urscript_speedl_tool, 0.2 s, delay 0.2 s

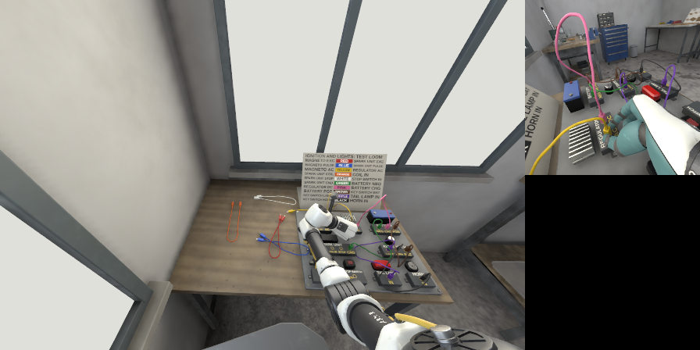R 393 682 477, 47 72 50, 76 -4 -65, 2, tips 16 34 124, 16 59 126, 7 45 63, -10 43 56, -22 42 51. Base. Camera 738, 0 63 78, 100 0 0

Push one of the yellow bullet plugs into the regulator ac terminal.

speedl(in_tool([0.000, 0.000, 0.000, 0.00, 0.00, 0.00]), a=5)
rq_move(228)
set_thumb([0.000, 0.005, 0.004])
set_index([0.003, -0.001, -0.002])
set_middle([-0.005, -0.005, 0.027])
set_ring([0.000, -0.002, 0.012])
set_little([-0.001, -0.004, 0.016])
set_base([0.000, 0.000, 0.00])
